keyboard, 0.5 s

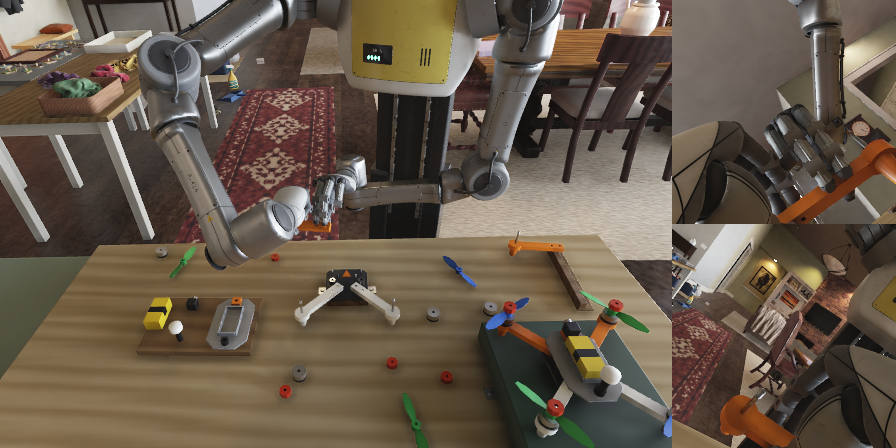R -102 518 709, 11 88 46, 16 -47 87, 14, tips 16 33 134, 25 64 135, 6 64 135, -12 46 60. L -45 516 710, -18 46 -87, 14 89 44, 15, tips 16 -33 134, 25 -64 135, 7 -64 135, -11 -46 60. Base. Camera 1532, -2 59 80, 100 3 0

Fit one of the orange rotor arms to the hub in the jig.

R> x14 L> z17 thumb -1 3 0 index 1 -7 0 middle 0 -6 0 ring 0 2 8
